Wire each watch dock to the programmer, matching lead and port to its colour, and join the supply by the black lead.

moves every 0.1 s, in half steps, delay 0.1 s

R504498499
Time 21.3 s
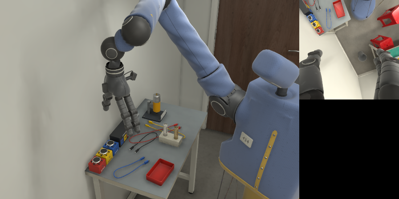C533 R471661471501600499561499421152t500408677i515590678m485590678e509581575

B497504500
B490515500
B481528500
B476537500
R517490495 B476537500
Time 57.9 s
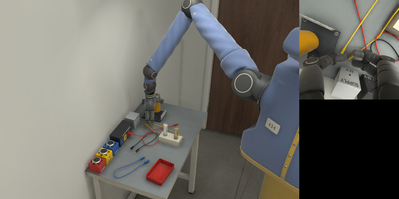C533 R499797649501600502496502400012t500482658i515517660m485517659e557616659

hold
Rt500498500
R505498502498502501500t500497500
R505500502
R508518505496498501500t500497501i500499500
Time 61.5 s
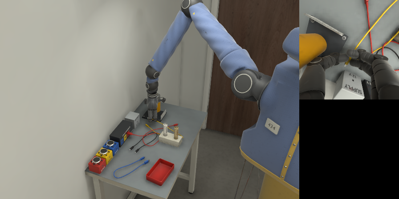C533 R501798653501600502504502400000t500488659i515503658m485512662e557616659

Rm500491495
hold
R507490502
R517466500e523486504
R531440497499506503500
R545420495499518503500
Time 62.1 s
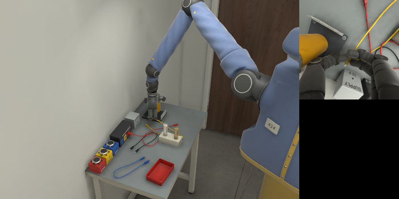C533 R502795653501600502504502400000t500489659i515503658m485512662e559613659

R559414498499532503500
R581420505499546503500
R595432508499556503500
R597452501495558504500m500492496
R599470500496558501500
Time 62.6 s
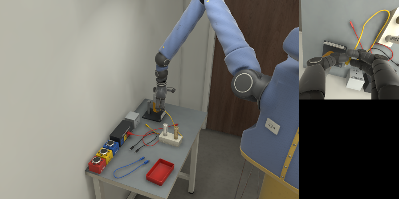C533 R515777652501600503482503402000t500489659i515503658m485512661e578596656

R598490509498556501500
R593508519499554498500e563506512
R589526530499552498500e550522519
R586540539499554498500
R583546543500554500500
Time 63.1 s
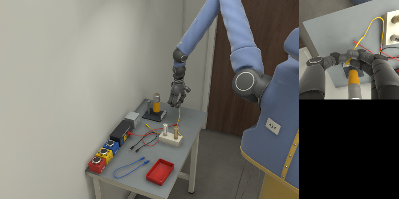C533 R544775656501600501431501428000t500488659i515503658m485512661e599593658

R579548542500552500500
R573554538500552500500
R560562532499548498500e494548528
R544572526499530498500e454548524
R530576521502510499500
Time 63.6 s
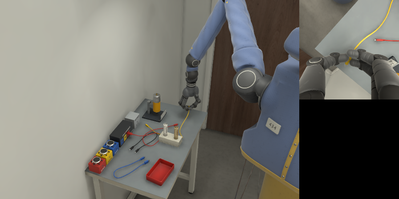C533 R564791668501600500405501469000t500488659i515503658m485512661e607603664

R517566511
R510548505
R504524500
Rt500505497m500493497
Rt500505497
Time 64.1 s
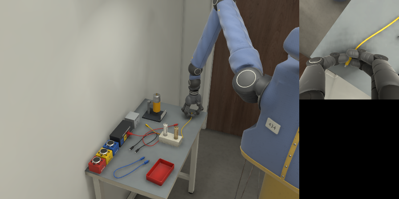C533 R568806671501600500404501473000t500488658i515503658m485513661e601614669

Ri500501500
Rt500504497m500493497
Rt500503498m500496498
Rt500501500i500499500m500499500
Rt500499500i500501500m500501500
Rt500497500i500502500m500503500
Rt500496500i500504500m500504500
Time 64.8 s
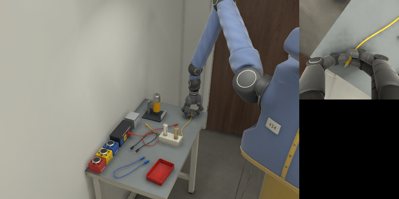C533 R568806671501600500404501473000t500488658i515504658m485513661e600614669

Rt500493501i500509501m500506500
Rt500491500i500515502m500508499
Ri500514502m500506499
Rm500503499
hold
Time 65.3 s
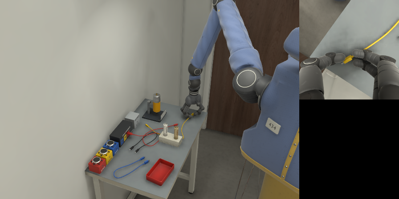C533 R568806671501600500404501473020t500478659i515519659m485522661e600614669

hold
hold
hold
hold
R501494497
R501486497
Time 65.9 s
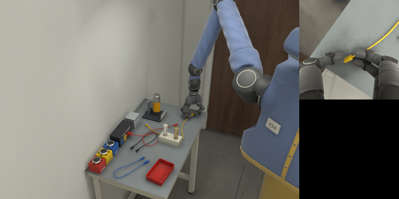C533 R568806671501600500404501473022t500477658i515521660m485522660e600614669

R499472498
R499454498
R501450497
R501470497
R499490496
